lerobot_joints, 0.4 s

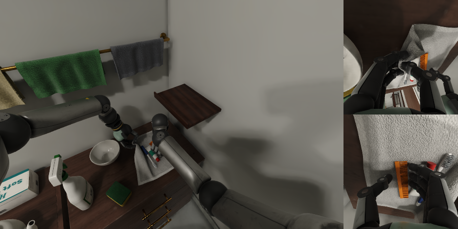R joints 31 -8 -32 72 35 -101 -136, 602 -24 28, 8 -1 -100, -69 72 -6, 37, tips 0 -28 145, 23 26 147, 0 26 147, -23 26 146. L joints 86 24 -111 63 -57 20 -111, 641 138 56, -2 -31 -95, 42 -87 27, 2, tips 0 11 144, 23 6 143, 0 -9 147, -23 2 144. Torso joints 773. Base. Head -8 42. Camera 139 -10 706, 73 -10 -67, -14 -99 0
{"right_j1.pos": 30.9, "right_j2.pos": -8.3, "right_j3.pos": -31.8, "right_j4.pos": 72.4, "right_j5.pos": 35.2, "right_j6.pos": -101.3, "right_j7.pos": -136.4, "right_grip.pos": 29, "right_thumb_x.pos": 0.0, "right_thumb_y.pos": -27.9, "right_thumb_z.pos": 144.7, "right_index_x.pos": 23.0, "right_index_y.pos": 25.7, "right_index_z.pos": 146.7, "right_middle_x.pos": 0.0, "right_middle_y.pos": 26.5, "right_middle_z.pos": 146.6, "right_ring_x.pos": -23.0, "right_ring_y.pos": 26.1, "right_ring_z.pos": 146.4, "left_j1.pos": 86.2, "left_j2.pos": 24.2, "left_j3.pos": -110.8, "left_j4.pos": 63.4, "left_j5.pos": -56.6, "left_j6.pos": 20.4, "left_j7.pos": -111.4, "left_grip.pos": 2, "left_thumb_x.pos": 0.0, "left_thumb_y.pos": 11.0, "left_thumb_z.pos": 144.2, "left_index_x.pos": 23.0, "left_index_y.pos": 6.3, "left_index_z.pos": 143.4, "left_middle_x.pos": 0.0, "left_middle_y.pos": -8.8, "left_middle_z.pos": 147.0, "left_ring_x.pos": -23.0, "left_ring_y.pos": 1.9, "left_ring_z.pos": 143.6, "t1.pos": 773.0, "forward.pos": 0.0, "left.pos": 0.0, "turn_left.pos": 0.0, "pan.pos": -8.0, "tilt.pos": 41.9}

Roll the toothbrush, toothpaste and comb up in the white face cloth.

{"right_j1.pos": 31.2, "right_j2.pos": -9.3, "right_j3.pos": -30.7, "right_j4.pos": 69.9, "right_j5.pos": 34.8, "right_j6.pos": -100.2, "right_j7.pos": -136.2, "right_grip.pos": 29, "right_thumb_x.pos": 0.0, "right_thumb_y.pos": -28.1, "right_thumb_z.pos": 144.6, "right_index_x.pos": 23.0, "right_index_y.pos": 26.0, "right_index_z.pos": 146.5, "right_middle_x.pos": 0.0, "right_middle_y.pos": 26.3, "right_middle_z.pos": 146.4, "right_ring_x.pos": -23.0, "right_ring_y.pos": 27.0, "right_ring_z.pos": 146.5, "left_j1.pos": 86.2, "left_j2.pos": 24.1, "left_j3.pos": -110.8, "left_j4.pos": 63.2, "left_j5.pos": -56.6, "left_j6.pos": 20.5, "left_j7.pos": -111.5, "left_grip.pos": 0, "left_thumb_x.pos": 0.0, "left_thumb_y.pos": -1.5, "left_thumb_z.pos": 138.1, "left_index_x.pos": 23.0, "left_index_y.pos": 7.6, "left_index_z.pos": 142.7, "left_middle_x.pos": 0.0, "left_middle_y.pos": 1.2, "left_middle_z.pos": 142.8, "left_ring_x.pos": -23.0, "left_ring_y.pos": 3.4, "left_ring_z.pos": 142.9, "t1.pos": 772.9, "forward.pos": 0.0, "left.pos": 0.0, "turn_left.pos": 0.0, "pan.pos": -8.0, "tilt.pos": 41.9}
